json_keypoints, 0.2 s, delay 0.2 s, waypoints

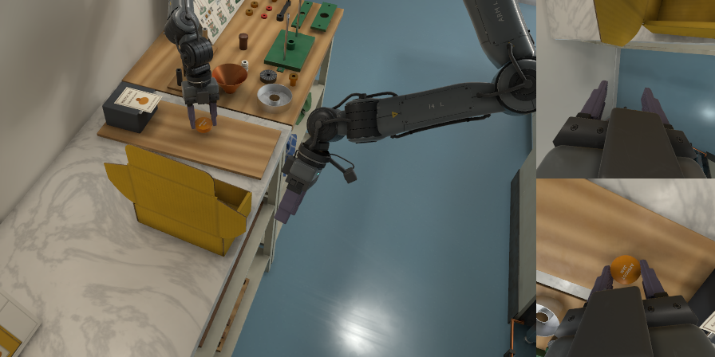R 233 -217 56, 16 19 -97, 77 -63 0, 50. L 449 203 190, 58 -2 -81, -80 -17 -57, 62. Base. Camera 1053 523 1078, -56 -35 -75, -57 82 5
{"right": {"points": [214.7, -239.0, 172.1, 206.2, -194.4, 55.6, 260.6, -239.0, 55.8]}, "left": {"points": [378.9, 205.5, 287.5, 415.9, 196.7, 166.5, 481.8, 210.2, 213.5]}, "base": [0.0, 0.0, 0.000]}

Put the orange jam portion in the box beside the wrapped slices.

{"right": {"points": [222.6, -232.1, 211.9, 215.8, -188.4, 95.5, 267.0, -231.0, 95.5]}, "left": {"points": [379.8, 205.7, 287.7, 416.8, 196.9, 166.7, 482.7, 210.5, 213.8]}, "base": [-0.1, -0.3, 0.000]}
